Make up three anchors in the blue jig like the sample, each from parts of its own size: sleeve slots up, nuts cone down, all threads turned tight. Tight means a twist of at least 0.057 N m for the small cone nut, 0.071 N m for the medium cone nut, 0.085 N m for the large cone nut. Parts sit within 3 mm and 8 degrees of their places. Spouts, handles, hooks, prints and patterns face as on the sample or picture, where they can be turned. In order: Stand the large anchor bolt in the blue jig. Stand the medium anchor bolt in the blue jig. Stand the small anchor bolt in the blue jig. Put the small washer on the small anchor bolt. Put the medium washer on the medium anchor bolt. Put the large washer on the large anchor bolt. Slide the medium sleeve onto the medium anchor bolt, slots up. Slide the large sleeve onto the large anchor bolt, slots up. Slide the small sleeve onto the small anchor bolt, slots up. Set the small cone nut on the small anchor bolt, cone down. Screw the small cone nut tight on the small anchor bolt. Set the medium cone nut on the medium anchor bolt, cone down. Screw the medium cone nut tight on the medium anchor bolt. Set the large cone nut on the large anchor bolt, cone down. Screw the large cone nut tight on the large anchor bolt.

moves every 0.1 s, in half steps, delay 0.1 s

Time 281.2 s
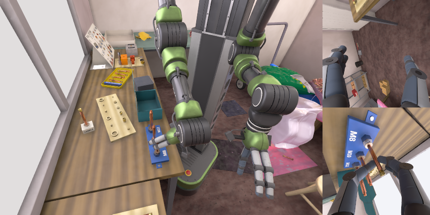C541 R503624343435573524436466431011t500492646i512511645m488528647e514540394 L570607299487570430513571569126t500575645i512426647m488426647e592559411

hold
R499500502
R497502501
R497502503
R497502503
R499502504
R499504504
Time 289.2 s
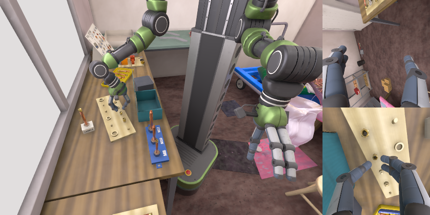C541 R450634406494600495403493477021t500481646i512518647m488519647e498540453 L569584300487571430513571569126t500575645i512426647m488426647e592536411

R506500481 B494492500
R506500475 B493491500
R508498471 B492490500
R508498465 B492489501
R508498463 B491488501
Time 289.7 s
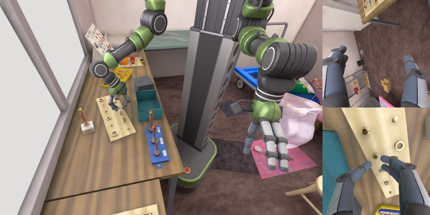C541 R450634407494600495403493477021t500481646i512518647m488519647e495540457 L568584306487570430513571569126t500575645i512426647m488426647e591536417

R509500459 B490488500
R511500460 B490487500
R512498458 B490487500
R510498457 B490487500
R509498459 B490488500
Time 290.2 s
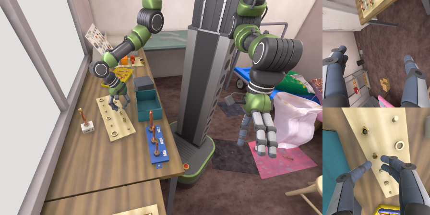C541 R450634407494600495403493477021t500481646i512518647m488519647e491539461 L567584314487570430513571569126t500575645i512426647m488426647e589536426

R511498460 B491488500
R511498461 B492489500
R509500465 B492490500
R508500469 B493491501
R507498473 B494492500
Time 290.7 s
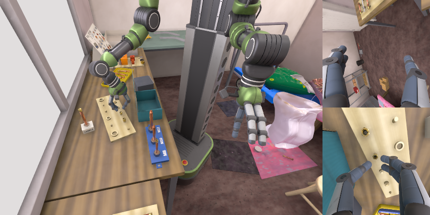C541 R450634407494600495403493477021t500481646i512518647m488519647e487538464 L565584321487570430513571569126t500575645i512426647m488426647e588536433

R507498479 B496494500
R505500485 B497496500
R504500489 B498497500
R503498492
hold
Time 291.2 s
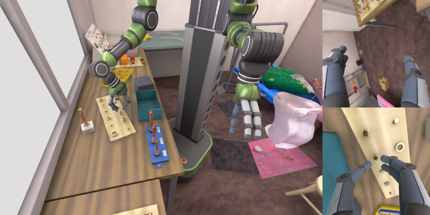C541 R450634406494600495403493477021t500481646i512518647m488519647e485538465 L564584324487570430513571569126t500575645i512426647m488426647e587536435

hold
hold
hold
R503510505
R503522505
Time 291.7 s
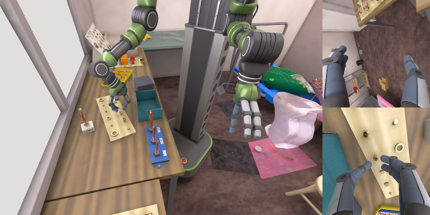C541 R450634406494600495403493477021t500481646i512518647m488519647e485538465 L565584324487570430513571569126t500575645i512426647m488426647e587536435

R503532505
R503534505
hold
R501514503
hold
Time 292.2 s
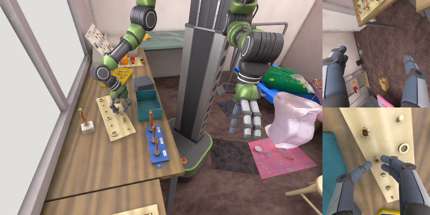C541 R451639406494600495403493477021t500481646i512518647m488519647e483537462 L564584324487571430513571569126t500575645i512426647m488426647e587536435

hold
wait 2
Rt500503501i500495499
hold
Rt500503500m500500499
Rt500505499i500495498
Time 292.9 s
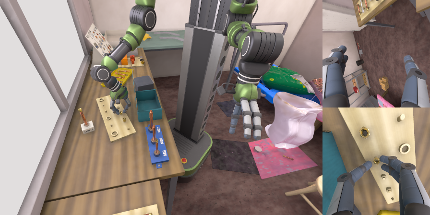C541 R450640406494600495403493477017t500483646i512515646m488519647e483537462 L565584324487570430513571569126t500575645i512426647m488426647e587536435

Ri500496499
Ri500496499
Ri500496499
Rt500504500
hold
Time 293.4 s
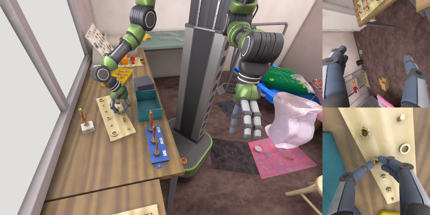C541 R450640406494600495403493477012t500486646i512512645m488518646e483537462 L565584324487570430513571569126t500575645i512426647m488426647e587536435

hold
Rt500504499
Rt500504498
hold
hold
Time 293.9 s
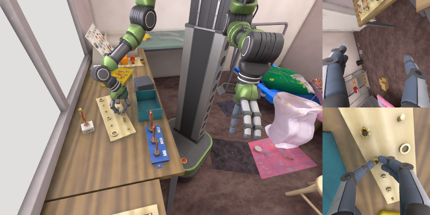C541 R450640406494600495403493477011t500488646i512512646m488518646e483537462 L565584324487570430513571569126t500575645i512426647m488426647e587536435

hold
R501486503
R502470501
R504448489500498500500
R508430471500496500500
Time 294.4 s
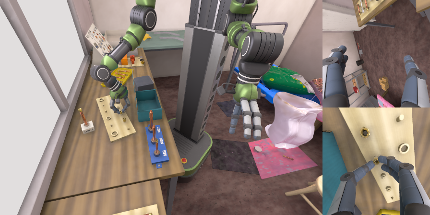C541 R450637406494600495403493477010t500488646i512512646m488518646e484538464 L564584324487570430513571569126t500575645i512426647m488426647e587536435

R513416443501492498500
R520408416501488496500
R522404396502484494500
R527404387502482494500
R537408384502484494500
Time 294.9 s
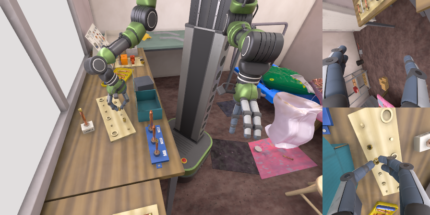C541 R453621393496600495405495471010t500488646i512512646m488518646e483536457 L565584324487570430513571569126t500575645i512426647m488426647e587536435

R552416387500486494500
R578432393499488496500
R600450403499490497500
R621466416500488500500
R635480429499484502500
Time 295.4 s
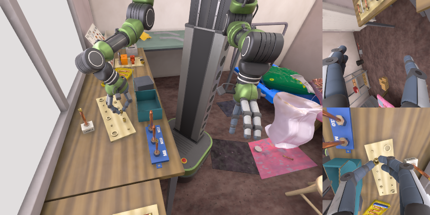C541 R466608372499600495407497462010t500488646i512512646m488518646e484532445 L565584324487570430513571569126t500575645i512426647m488426647e587536435

R643490444497478503500
R643498457496472505500
R628504471496470505500
R606510480496474505500
R571518490497482503500
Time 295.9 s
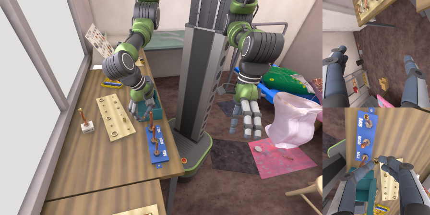C541 R492607362496600494415494448010t500488646i512512646m488518646e492530439 L565584324487571430513571569126t500575645i512426647m488426647e587536435

R540524494
R517520499
R506512502
hold
hold
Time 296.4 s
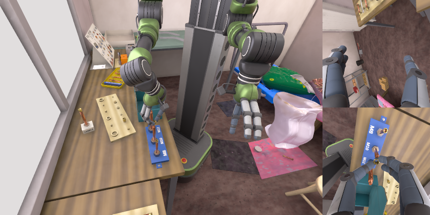C541 R499610360496600493418492443010t500488646i512512646m488518646e494530438 L565584324487571430513571569126t500575645i512426647m488426647e587536435

hold
hold
R499500502
R496502499
R492504497
R494504498
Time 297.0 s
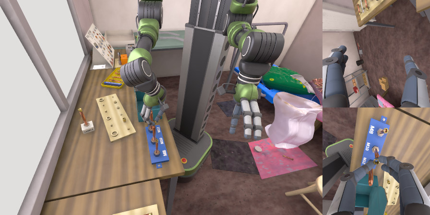C541 R498611360496600493418492443010t500488646i512512646m488518646e494529437 L565584324487571430513571569126t500575645i512426647m488426647e587536435

R496504501
R497504501
R499504502
hold
hold
hold
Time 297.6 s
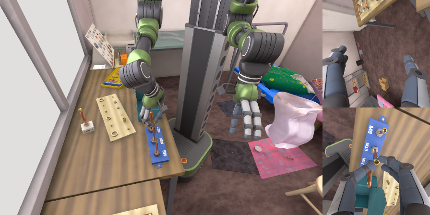C541 R498612360496600493418492443010t500489645i512513646m488518646e493529436 L565584324487570430513571569126t500575645i512426647m488426647e587536435

R501502503501530498500
R503502503501564498500
R505502504501606498500
R508502503500636500500
R510502501498654499500
R511502499499660497500
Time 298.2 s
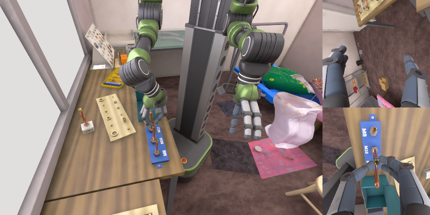C541 R498612360492600496401492493010t500489645i512513646m488518646e494533445 L565584324487571430513571569126t500575645i512426647m488426647e587536435

R509502499499646497500
R507500498497628497500
R508500496496610499500
R506500496496594499500
R505502497498566499500
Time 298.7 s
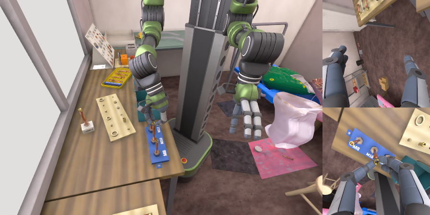C541 R499612359492600503432492573010t500489645i512513646m488518646e496537455 L565584324487571430513571569126t500575645i512426647m488426647e587536435

hold
hold
hold
hold
hold
